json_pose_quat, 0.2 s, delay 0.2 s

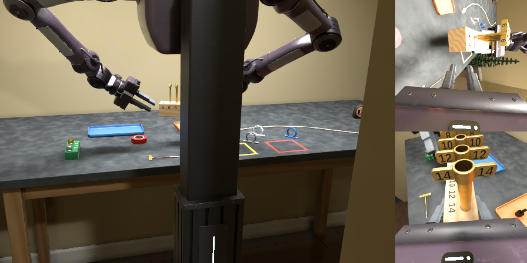R 434 -93 141, 29 80 -53, 94 -34 -1, 50. L 424 61 172, -6 -85 -53, -31 -48 82, 21. Base. Camera -1028 300 543, 91 -27 -31, -27 -96 2
{"right": {"position": [0.434, -0.093, 0.141], "rotation": [0.279, -0.718, -0.501, -0.394], "gripper": 0.050}, "left": {"position": [0.424, 0.061, 0.172], "rotation": [0.484, 0.860, -0.153, 0.051], "gripper": 0.021}, "base": [0.000, 0.000, 0.000]}

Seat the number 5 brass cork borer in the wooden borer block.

{"right": {"position": [0.434, -0.093, 0.142], "rotation": [0.280, -0.717, -0.501, -0.396], "gripper": 0.040}, "left": {"position": [0.370, 0.066, 0.129], "rotation": [0.412, 0.765, -0.437, 0.234]}}
